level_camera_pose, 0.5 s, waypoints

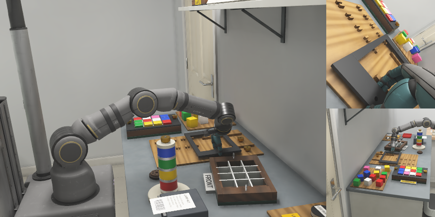R 182 554 1240, 8 100 1, -16 0 99, 34, tips 12 15 104, 17 61 105, 3 62 105. Base. Camera 1493, -2 28 96, 100 7 0
R546638560508600501484500599034t500500500i500500500m500500500 B500500500

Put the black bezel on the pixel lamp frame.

R546631560508600501484500599019t503531490i500480494m500489497
